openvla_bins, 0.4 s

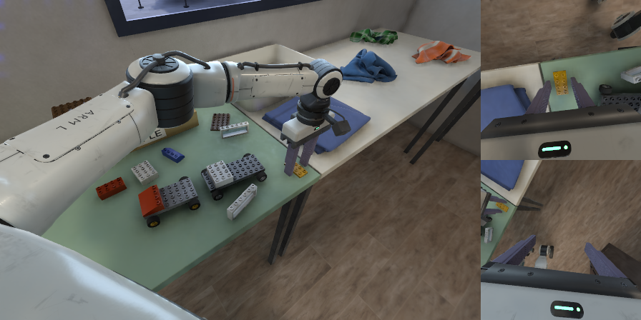R 443 -41 256, 0 69 73, 90 32 -30, 128. L 161 17 609, 0 69 73, -81 42 -40, 51. Base. Head 24 46. Camera 466, 0 -69 -73

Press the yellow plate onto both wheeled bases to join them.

128 128 128 128 128 128 255 128 128 128 128 128 128 39 128 128 128 128 128
